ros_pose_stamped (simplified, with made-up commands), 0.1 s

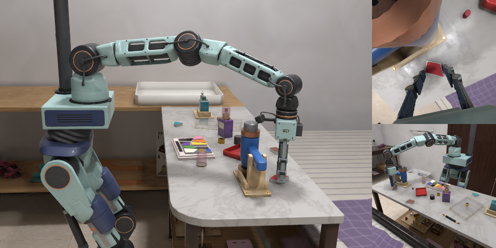R 659 -283 32, -1 -1 -100, 27 96 -1, 57. Base. Camera 247 -1459 537, 8 96 -28, 100 -8 2
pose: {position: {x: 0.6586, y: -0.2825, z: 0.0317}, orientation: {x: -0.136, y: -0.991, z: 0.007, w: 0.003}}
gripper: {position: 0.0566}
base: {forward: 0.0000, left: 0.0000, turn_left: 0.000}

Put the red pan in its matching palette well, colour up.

pose: {position: {x: 0.6585, y: -0.2827, z: 0.0317}, orientation: {x: -0.136, y: -0.991, z: 0.007, w: 0.003}}
gripper: {position: 0.0405}
base: {forward: 0.0000, left: -0.0002, turn_left: 0.000}
